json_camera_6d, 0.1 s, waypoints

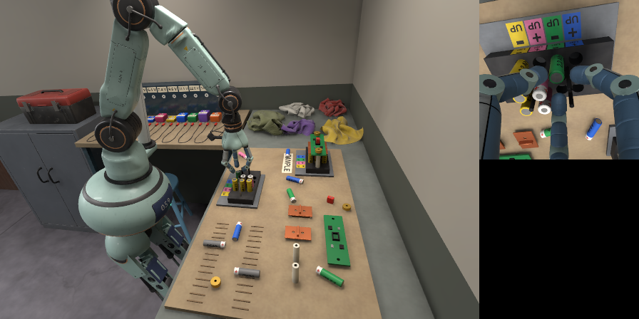R -6 28 962, 10 87 49, 77 -38 51, 28, tips 0 -22 146, 19 11 146, -19 11 146. Base. Camera 1455, -9 -86 -50
{"arm": {"position": [-0.006, 0.028, 0.962], "rotation": [-0.631, -0.329, 0.703, 0.770, -0.378, 0.514], "gripper": 0.028, "thumb": [0.000, -0.022, 0.146], "index": [0.019, 0.011, 0.146], "middle": [-0.019, 0.011, 0.146]}, "base": [0.000, 0.000, 0.000]}

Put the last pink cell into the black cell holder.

{"arm": {"position": [-0.009, -0.008, 0.965], "rotation": [-0.761, -0.254, 0.597, 0.641, -0.433, 0.634], "gripper": 0.030, "thumb": [0.000, -0.022, 0.146], "index": [0.019, 0.011, 0.146], "middle": [-0.019, 0.011, 0.146]}, "base": [-0.001, 0.000, 0.000]}
